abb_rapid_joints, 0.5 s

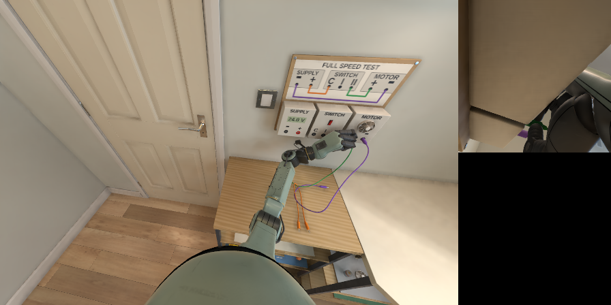R joints 28 35 69 -120 -64 102, 619 -521 279, 4 -100 -7, -18 -7 98, 0, tips 21 44 128, 25 67 130, 8 54 77, -14 51 68. Torso joints 521. Base. Camera 110 1 705, 71 1 -70, 2 -100 0
MoveAbsJ [28.0,35.1,68.8,-119.6,-63.6,102.3], vmax, fine, tool0;
g_MoveTo 0.0;
Set_thumb [21.1,44.2,128.1];
Set_index [25.1,66.9,130.4];
Set_middle [8.4,53.9,76.8];
Set_ring [-13.7,51.1,68.0];
Set_torso [521.1];
Set_base [0.0,0.0,0.0];

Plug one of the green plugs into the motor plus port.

MoveAbsJ [27.3,37.9,63.3,-120.6,-65.2,104.4], vmax, fine, tool0;
g_MoveTo 0.1;
Set_thumb [26.8,68.8,113.3];
Set_index [29.1,44.7,115.4];
Set_middle [8.4,53.9,75.7];
Set_ring [-13.7,52.1,67.0];
Set_base [-0.1,0.0,0.0];
